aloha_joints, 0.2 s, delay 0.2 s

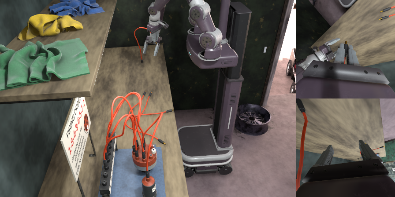R joints 26 15 55 96 76 34 -159, 402 -222 975, 31 46 -83, -86 50 -5, 80. L joints -37 28 -12 118 17 39 -25, 363 -89 1143, 1 -24 -97, 75 64 -15, 13. Torso joints 816. Base. Camera 429 1545 1831, 0 -81 -58, -100 4 -6
[-0.642, 0.497, -0.217, 2.051, 0.299, 0.674, -0.433, 0.14, 0.458, 0.254, 0.960, 1.673, 1.329, 0.599, -2.773, 0.85, 0.816, 0.000, 0.000, 0.000]

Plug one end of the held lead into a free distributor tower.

[-0.639, 0.494, -0.216, 2.056, 0.304, 0.669, -0.440, 0.00, 0.497, 0.300, 0.997, 1.624, 1.397, 0.624, -2.776, 0.85, 0.816, 0.000, 0.000, 0.000]
